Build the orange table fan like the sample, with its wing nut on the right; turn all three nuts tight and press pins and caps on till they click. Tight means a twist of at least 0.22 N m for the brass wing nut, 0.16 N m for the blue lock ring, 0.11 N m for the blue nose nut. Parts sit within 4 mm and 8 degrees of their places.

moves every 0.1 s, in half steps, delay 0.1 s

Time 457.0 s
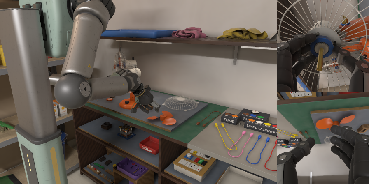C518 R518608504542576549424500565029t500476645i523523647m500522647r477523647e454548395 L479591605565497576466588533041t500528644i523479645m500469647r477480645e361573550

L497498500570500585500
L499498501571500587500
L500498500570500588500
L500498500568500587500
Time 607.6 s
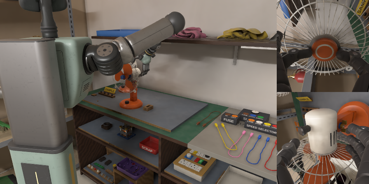C518 R496580613450577540561564453091t500445645i523554647m500554647r477554647e542505507 L382590615536497593501600502041t500533631i523420645m500474630r477421645e286585521

R477534516
R481524512
R487514506
R493508501
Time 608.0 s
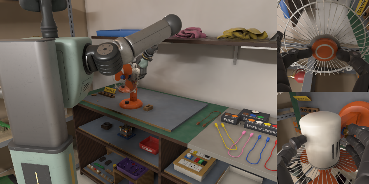C518 R491588617449577539561564453091t500445645i523554647m500554647r477554647e539508513 L382590615536497593501600502041t500533631i523420645m500474630r477421645e286585521

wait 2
Rt500503500i500499500m500499500r500499500
Rt500506500i500496500m500495500r500496500
Rt500510500i500492500m500492500r500492500
Rt500510500i500489500m500489500r500489500
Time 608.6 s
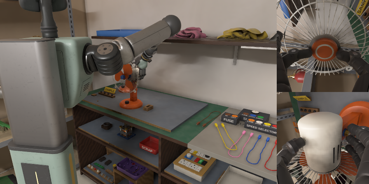C518 R491588617449577539561564453086t500448645i523552647m500552647r477552647e539508514 L382590615536497593501600502041t500533631i523420645m500474630r477421645e286585521

Rt500508500i500489500m500489500r500489500
Rt500506500i500489500m500489500r500489500
Rt500498500i500500499m500500499r500500499
Rt500517498i500494499m500493499r500493499
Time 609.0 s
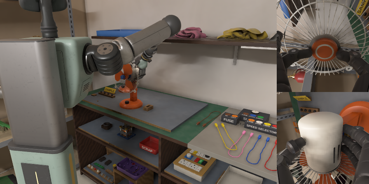C518 R491588617449577539561564453070t500454645i523541647m500541647r477542647e539508514 L382590615536497593501600502041t500533631i523420645m500474630r477421645e286585521

Rt500535492i500486498m500485498r500484498
Rt500543487i500479497m500479497r500479497
R500500497t500540488i500479497r500478497
R500500497t500545484i500471494m500471494r500470494
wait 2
R500502497
R500504497
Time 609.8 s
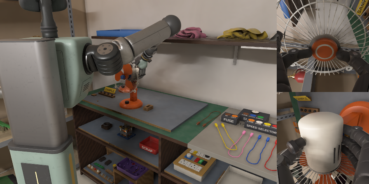C518 R491588617449577540561564453066t500457644i523540646m500540646r477541646e539508514 L382590615536497593501600502041t500533631i523420645m500474630r477421645e286585521

R500508497
R500512497
R500514497i500474495m500473495r500473495
hold
R500514497
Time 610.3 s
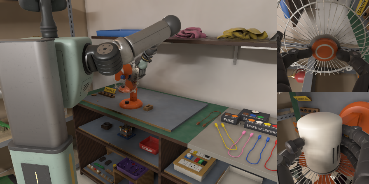C518 R491589617449576540560565453066t500455644i523538646m500539646r477539646e539508514 L382590614536497593501600502041t500533631i523420645m500474630r477421645e286585521

Ri500476495m500475495r500475495
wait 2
Rt500546486m500476496r500476496 L522498491500502500500
L548498481500504500500
L575498469500508500500
L595500462500510500500
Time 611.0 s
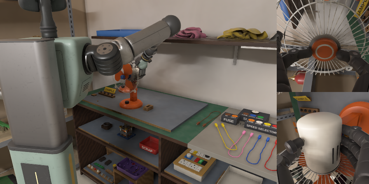C518 R491589617449576540561564453066t500455644i523538646m500539646r477539646e539508514 L386590613537497593501600502041t500533631i523420645m500474630r477421645e289588521

L605498458500510500500e576568512
L610498457500510500500e583564514
L608498458500512500500
L607500457500512500500
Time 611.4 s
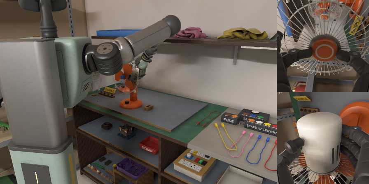C518 R491589617449576540561564453066t500455644i523538646m500539646r477539646e539508514 L408590604544497590501600502041t500533631i523420645m500474630r477421645e304602523

L605498458500510500500
L605498458500510500500
L605498458500512500500e589534503
L605498458500512500500e588526504
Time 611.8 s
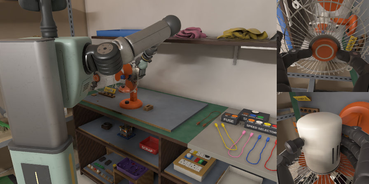C518 R491589617449576540560565453066t500455644i523538646m500539646r477539646e539508514 L431590595550497586501600502041t500533631i523420645m500474630r477421645e324614522

L605498458500510500500e591522501
L599498461500510500500
L581498467500508500500
L556498476500506500500
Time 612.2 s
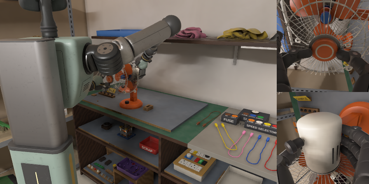C518 R491589617449576540560565453066t500455644i523538646m500538646r477539646e539508514 L456590585558498582501600502041t500533631i523420645m500474630r477421645e348620521

L526500487
hold
L497500500500502500500
hold
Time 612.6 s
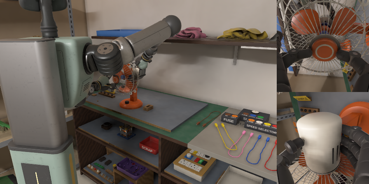C518 R491589617449576540560565453066t500455644i523538646m500538646r477539646e539508514 L462590583559498581501600502041t500533631i523420645m500474630r477421645e350620521

hold
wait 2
L497498500
L496498501
hold
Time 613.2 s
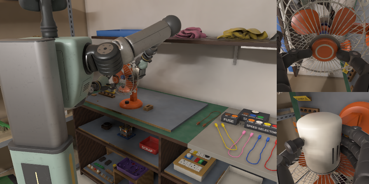C518 R491589617449576540560565453066t500455644i523538646m500538646r477539646e539508514 L462590583560498580501600502041t500533631i523420645m500474630r477421645e350620521

hold
hold
L505498506499498499500
L511498515497498500500
L517496522496496501500
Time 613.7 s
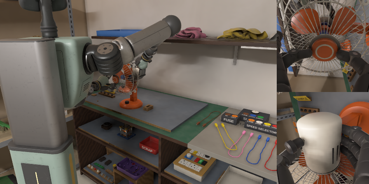C518 R491589617449576540560565453066t500455644i523538646m500539646r477539646e539508514 L462590584559498581502600501041t500533631i523420645m500474630r477421645e352620522

L521496526494496503500
L522494524
L515496516499498501500e522494515
L507498507499498501500
